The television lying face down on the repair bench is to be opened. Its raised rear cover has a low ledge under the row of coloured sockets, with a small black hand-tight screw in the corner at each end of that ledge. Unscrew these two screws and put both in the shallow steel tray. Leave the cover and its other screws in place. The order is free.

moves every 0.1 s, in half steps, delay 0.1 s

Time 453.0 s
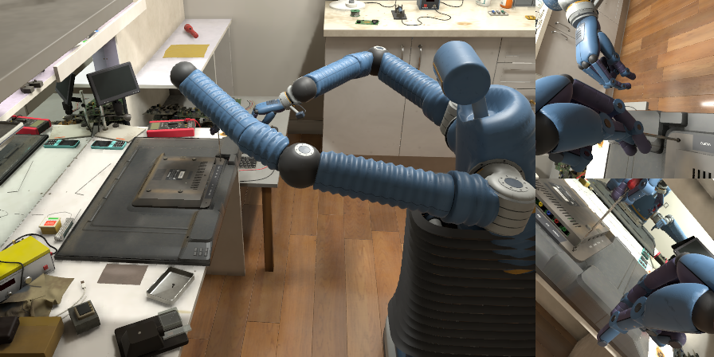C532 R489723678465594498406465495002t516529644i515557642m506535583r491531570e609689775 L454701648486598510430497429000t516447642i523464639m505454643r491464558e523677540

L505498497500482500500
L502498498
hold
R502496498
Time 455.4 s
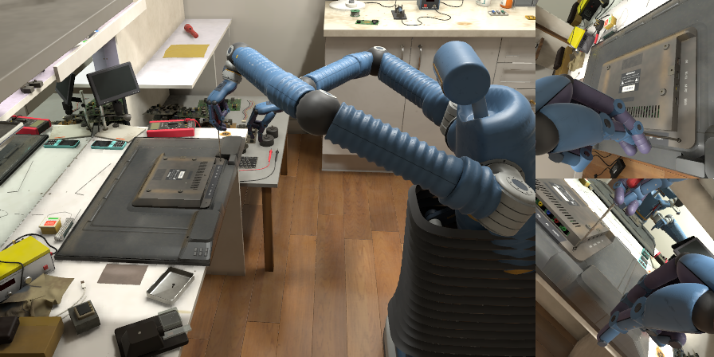C532 R489723678466594498406466495004t516528644i515557642m506535583r491531570e609689775 L462701657513599493566497575000t516447642i523464639m505454643r491464558e536655574

L496500501498448500500e537510597
L500500500500476500500
L501500496
hold
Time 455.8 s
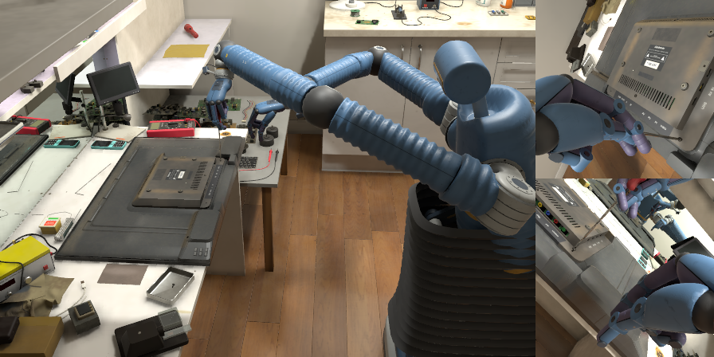C532 R489723679465594498406465495004t516528644i515557642m506535583r491531570e608689775 L461701658515599496541497591000t516447642i523464639m505454643r491464558e540654584

hold
L502500500
L502500502
Rt499498499 L502498502
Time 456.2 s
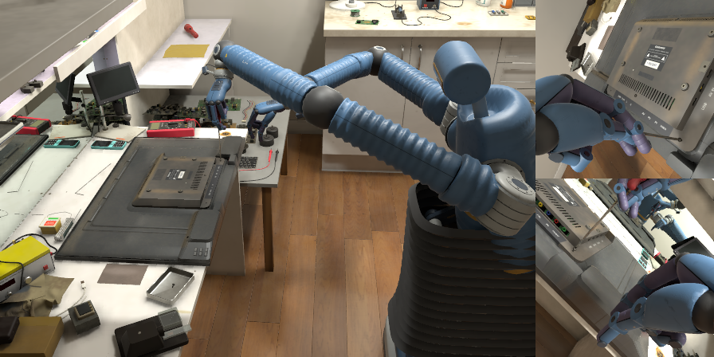C532 R489723678465594498406465495004t516528644i515557642m506535583r491531570e609689775 L460701658515599496541497591000t516447642i523464639m505454643r491464558e541655585

L502498502
hold
L502496500
hold
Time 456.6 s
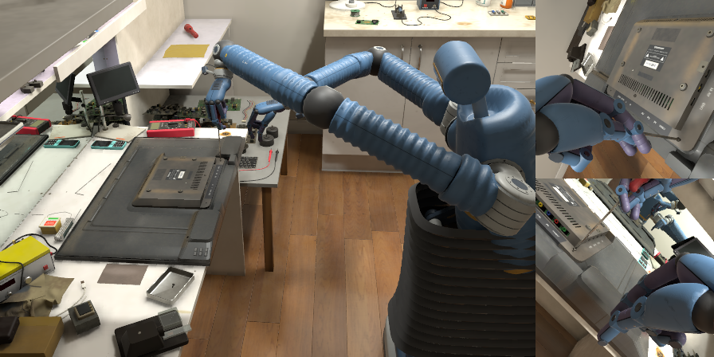C532 R489723678465594498406465495002t516529644i515557642m506535583r491531570e608689775 L460701659515599496541498591000t516447642i523464639m505454643r491464558e541655586

L502496498
hold
L503494496
hold
hold
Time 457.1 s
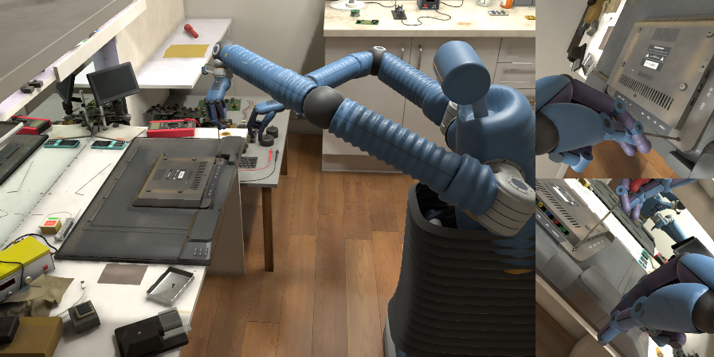C532 R489723678465594498406465495002t516529644i515557642m506535583r491531570e609689775 L460701659516599496541498591000t516447642i523464639m505454643r491464558e541655586

L502496498
hold
hold
hold
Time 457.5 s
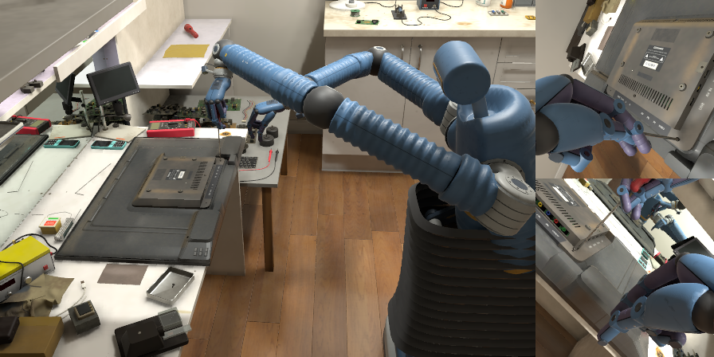C532 R489723679465594498406465495002t516529644i515557642m506535583r491531570e609689775 L460701659515599496541497591000t516447642i523464639m505454643r491464558e541655586

L505490497
L505486497500506500500
L510488491500538500500e483496467
L516494488500572500500e460504414
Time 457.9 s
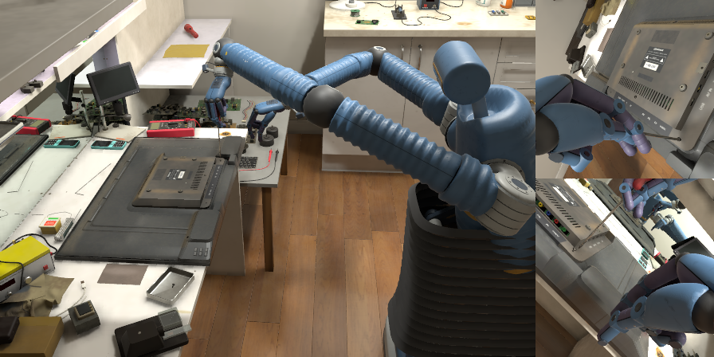C532 R489723679465594498406465495002t516529644i515557642m506535583r491531570e608689775 L460700659515599494550497587000t516447642i523464639m505454643r491464558e540653582

L519494483500590500500e456506387
L517496483502596500500t503478492m500521488e469488393
L515494482502596500500e483476394
L513494482500598500500e485488394
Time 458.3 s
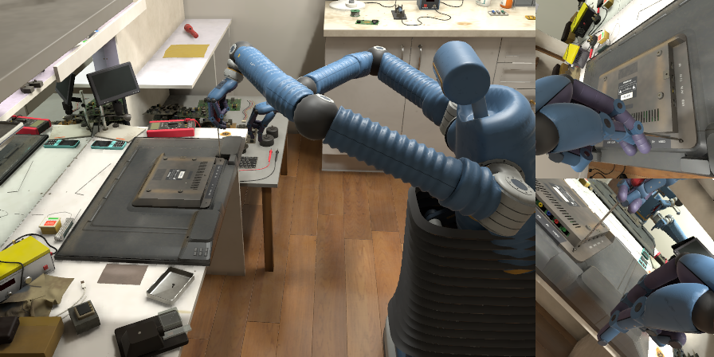C532 R489723678465594498406465495002t516529644i515557642m506535583r491531570e609689775 L463700655508599486593498537000t517447642i524464639m505454643r491464558e534649557

L508496479500598500500e479512397
L504498476502598500500e477528397
Rt499497500 L500498476502596498500e478540403
L498498477502596498500e478552413
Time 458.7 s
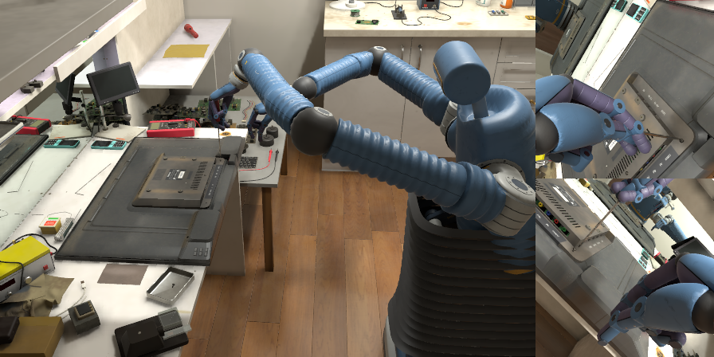C532 R489723678466594498406465495002t516529644i515557642m506535583r491531570e609689775 L464700651497599483595498468000t517447642i524464639m505454643r491464558e530652535

L495496479502598500500e478560427
L491496480500598500500
L487498482500596498500
L484498485500594498500
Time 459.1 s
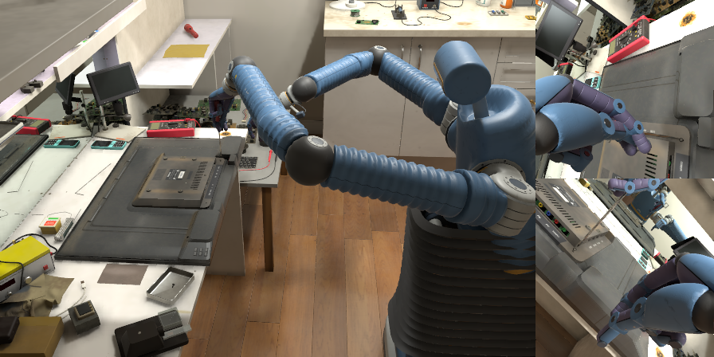C532 R489723678465594498406465495004t516528644i515557642m506535583r491531570e609689775 L461699648486598488552497415000t517447642i524464639m505454643r491464558e527664521

L484498489502592498500e478582509
R502496498 L483498491500592498500e480574535
L483498493500594498500e482564560
L482498499500596500500e486550585
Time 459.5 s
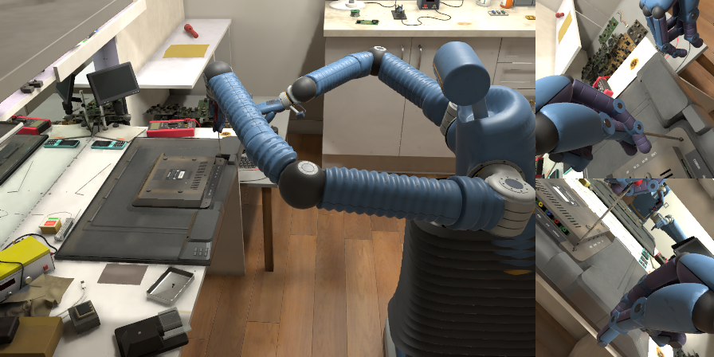C532 R489723678466594498406465495004t516528644i515557642m506535583r491531570e609690776 L457700647483599499488497401000t517447642i524464639m505454643r491464558e523679525

L482494501500598500500e494530607
Rt499498499 L485496506500598500500e503512626
L487498508498594500500e515496644
L490500511498588500500e527470655
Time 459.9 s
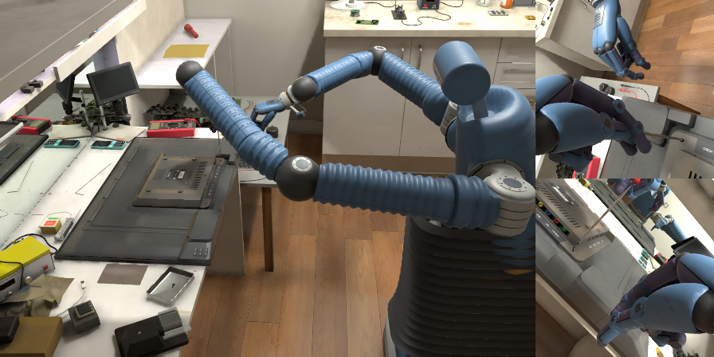C532 R489723678465594498406465495002t516529644i515557642m506535583r491531570e609689775 L453699648486598511428498431000t517447642i524464639m505454643r491464558e523681546

L495498507498570500500e531454645
L500492502498538502500e525466591
L503492496
hold
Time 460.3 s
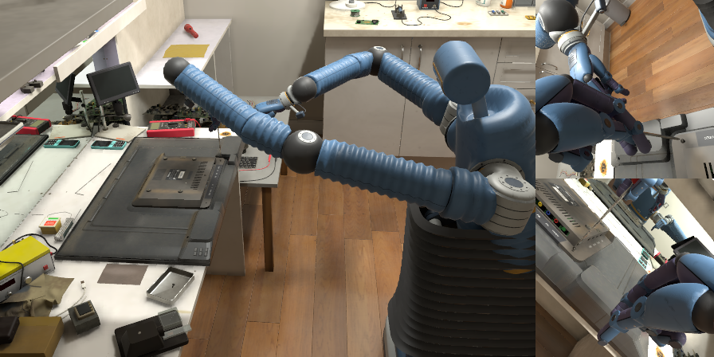C532 R489723678465594498406465495002t516529644i515557642m506535583r491531570e609689775 L453699650490598515409497458000t517447642i524464639m505454643r491464558e526675561

R501496496
hold
hold
hold
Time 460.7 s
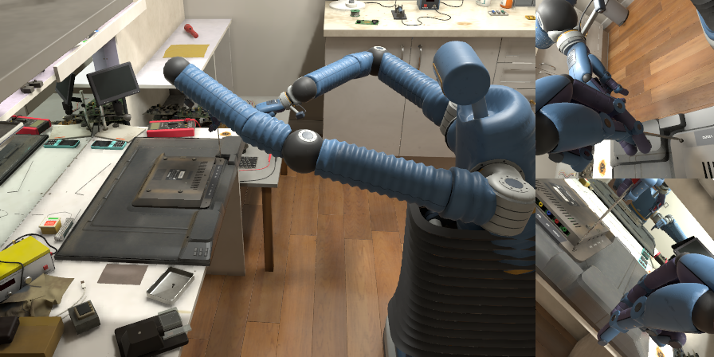C532 R489723678465594498406465495002t516529644i515557642m506535583r491531570e609689775 L453699650490599514409497458000t517447642i524464639m505454643r491464558e526675562

R500496498
hold
L502496498
hold
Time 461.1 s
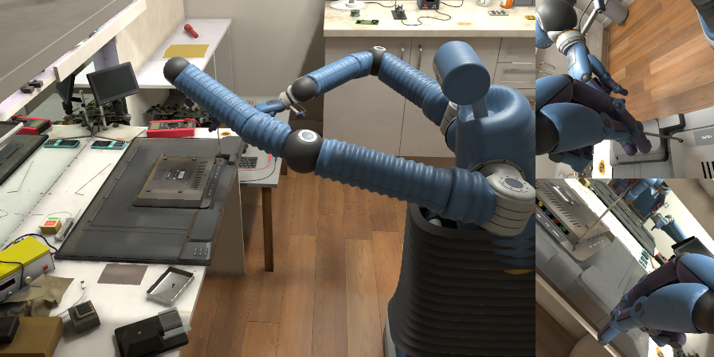C532 R489723678465594498406465495002t516529644i515557642m506535583r491531570e609689775 L452699650490599514409497458000t517447642i524464639m505454643r491464558e526675562

hold
hold
hold
L504498499e507494521
Le506492523
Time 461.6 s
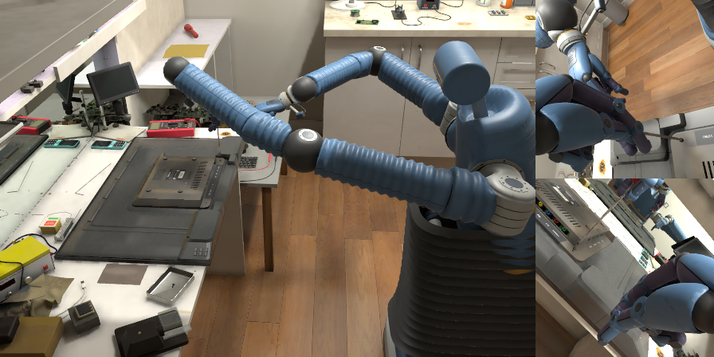C532 R489723678465594498406465495002t516529644i515557642m506535583r491531570e609689775 L452699650490599514409497458000t517447642i524464639m505454643r491464558e527674562

hold
hold
L502496498
Rt499497500
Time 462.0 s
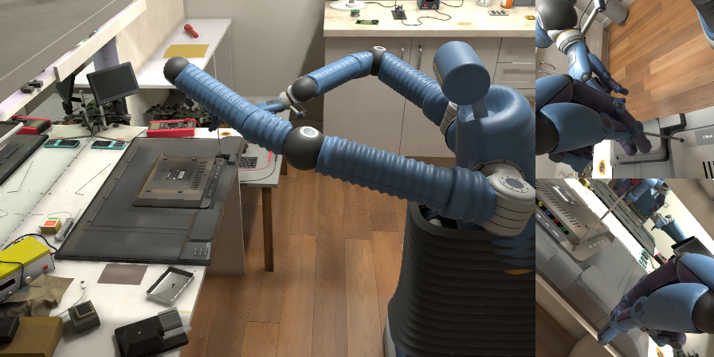C532 R489723678465594498406465495002t516529644i515557642m506535583r491531570e609689775 L452699650490599514409497458000t517447642i524464639m505454643r491464558e527673562

hold
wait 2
L505496497
hold
hold
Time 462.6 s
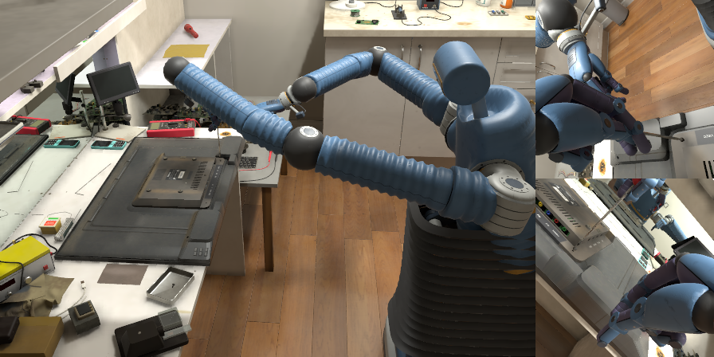C532 R489723678465594498406465495004t516528644i515557642m506535583r491531570e609689775 L452699651490599514409497458000t517447642i524464639m505454643r491464558e527673562

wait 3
L505498497
Rt499498499 L505502497
hold
L503502496502500500500
L505502497
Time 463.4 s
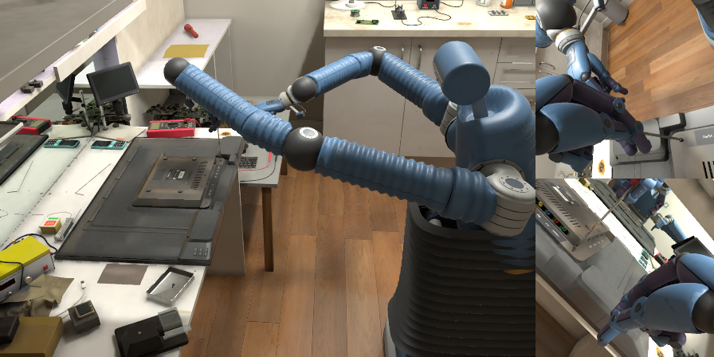C532 R489723678465594498406465495002t516529644i515557642m506535583r491531570e609689775 L452700651490599514409497458000t517447642i524464639m505454643r491464558e527674562

L505502497
L505500495500490500500
L505500493500476500500
L506500489500464500500
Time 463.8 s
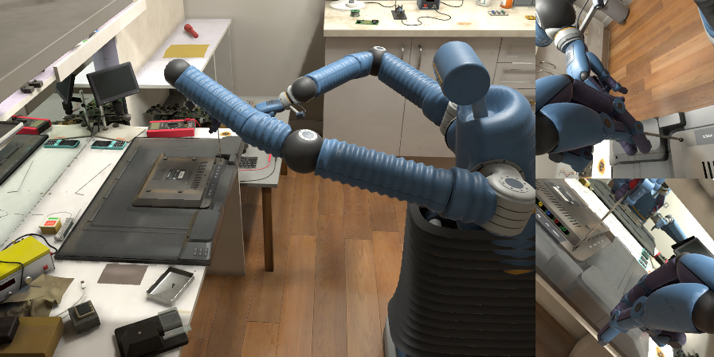C532 R489723679465594498406465495002t516529644i515557642m506535583r491531570e609689775 L453701650489598514412497453000t517447642i524464639m505454643r491464558e525675556

L510498489502456500500e486506437
L512498490502448500500e490500425
L512498492502448500500e493500434
L509500493502466498500
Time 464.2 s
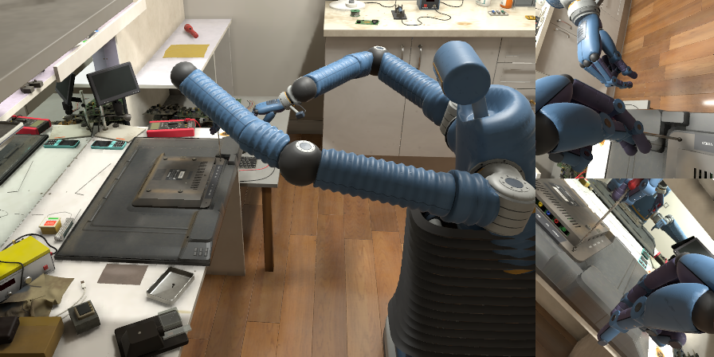C532 R489723678465594498406465495002t516529644i515557642m506535583r491531570e609689775 L454701649485598510431497427000t517447642i524464639m505454643r491464558e524674540

L505498497500486498500
hold
L502498498500500500500
R502494498
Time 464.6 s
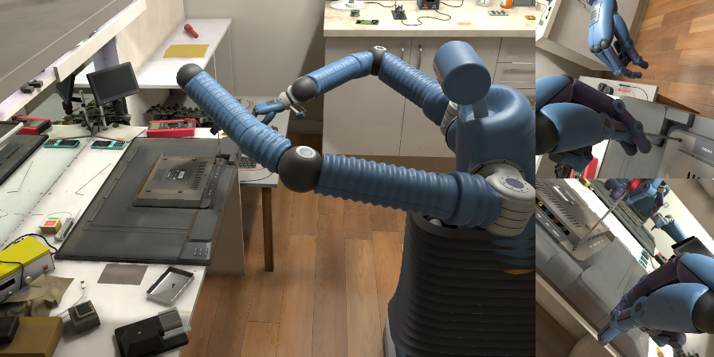C532 R489723679465594498406465495002t516529644i515557642m506535583r491531570e609689775 L454701648485598508440497420000t517447642i524464639m505454643r491464558e524674537

hold
L507500497500478500500
R502496498 L515500492500436500500e502480440
L520500489500408500500e510460418
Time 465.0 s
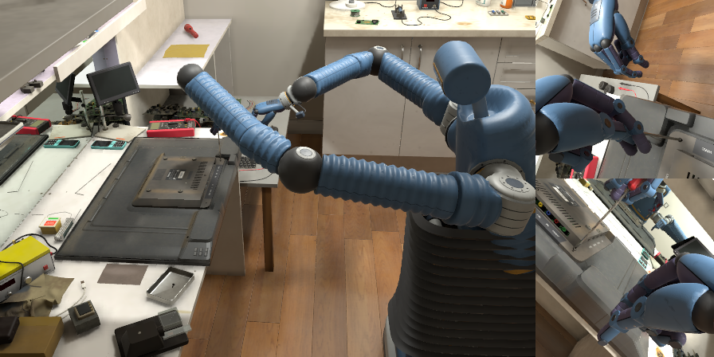C532 R489723679465594498406465495002t516529644i515557642m506535583r491531570e609689775 L455701648484598507449497414000t517447642i524464639m505454643r491464558e524672530

R503496496 L522500491500404500500e519442432
R500496498 L521500497500408500500e525428460
L520502501500412500500e531412487
L520502503500414500500e535406510
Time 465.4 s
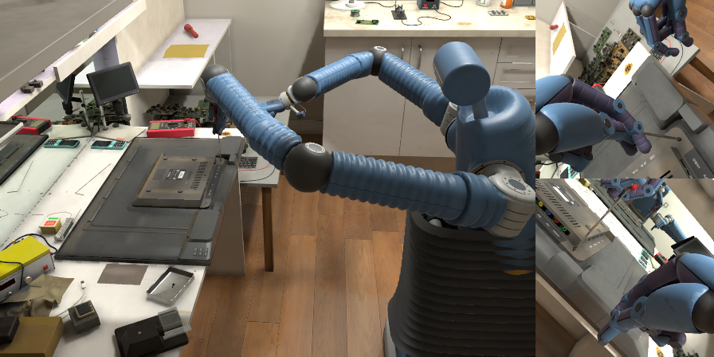C532 R489723679465594498406465495002t516529644i515557642m506535583r491531570e609689775 L459701647483598495513497401000t517447642i524464639m505454643r491464558e530656520

R502498498 L517502505500412500500e539404535
Rt499497500 L515500509500412500500e541406559
L514500512500408498500e541416580
L512502514500402498500e541426604
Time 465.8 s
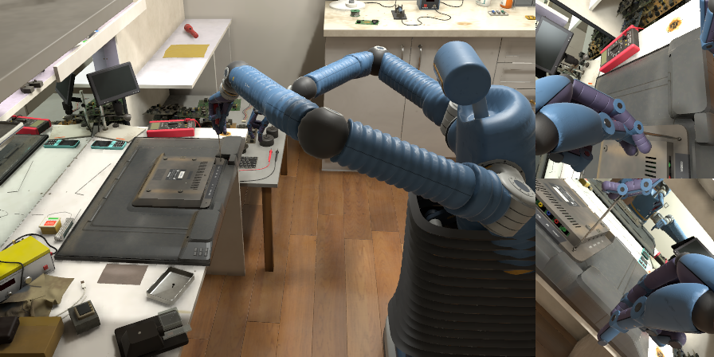C532 R489723678465594498406465495003t516528644i515557642m506535583r491531570e609689775 L462701648489599487568498427000t517447642i524464639m505454643r491464558e539636528

L510500516498396500500e531456619
L507500519498392500500e514494624
L501500520498392500500e499526626
L497500520498392500500e478568618
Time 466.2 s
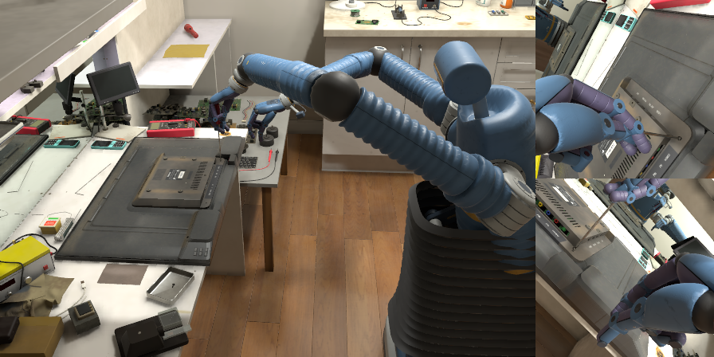C532 R489723679466594498406465495004t516528644i515557642m506535583r491531570e609689775 L464701652501599484600498493000t517447642i524464639m505454643r491464558e543630550

R501496496 L495500519498392500500e459612611
L491500515500392500500e454640608
L490500511500396498500e468636616
L489502506498408498500e503594616
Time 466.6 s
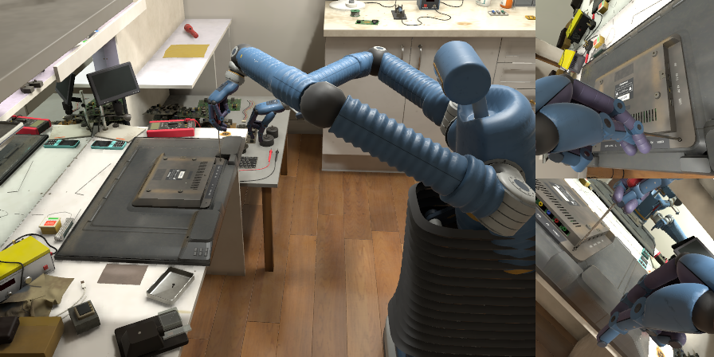C532 R489724678466594498406465495004t516528644i515557642m506535583r491531570e608689775 L462701656512599490577497563000t517447642i524464639m505454643r491464558e536652569

L491502505498424498500e535534621
Rt499498499 L498502502498452500500e537504595
R502496498 L500500500
L501500496500496500500
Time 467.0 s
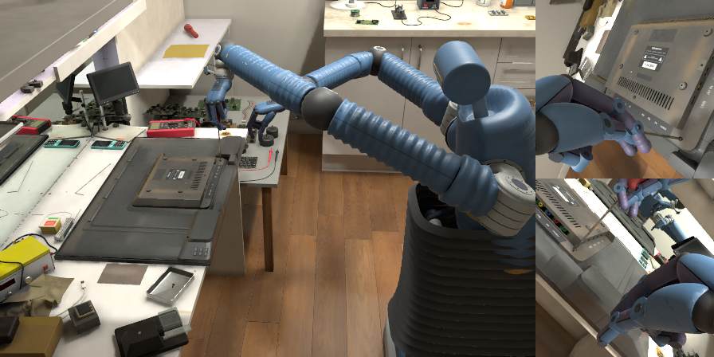C532 R489723679465594498406465495003t516529644i515557642m506535583r491531570e608689775 L461701658516599496542497591000t517447642i524464639m505454643r491464558e541654584

hold
hold
L502500498
L502500500
